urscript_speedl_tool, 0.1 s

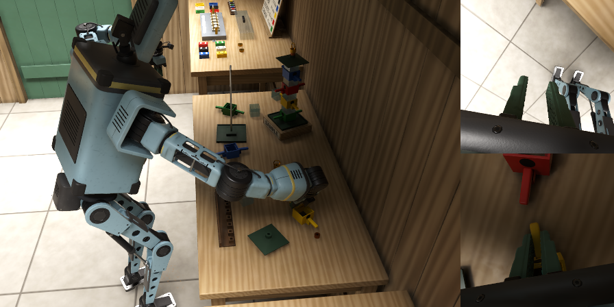R 230 1179 1205, -23 91 35, 84 0 54, 11. L -351 997 1884, 1 100 0, 50 0 -87, 27. Base. Camera 1968, -1 61 79, 100 1 0

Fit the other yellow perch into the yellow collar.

speedl(in_tool([0.004, 0.000, -0.009, 0.00, 0.00, 0.00]), a=5) # right
rq_move(193) # right
speedl(in_tool([0.091, 0.076, 0.034, -0.48, 0.13, 0.52]), a=5) # left
rq_move(100) # left
set_base([0.000, 0.000, 0.00])
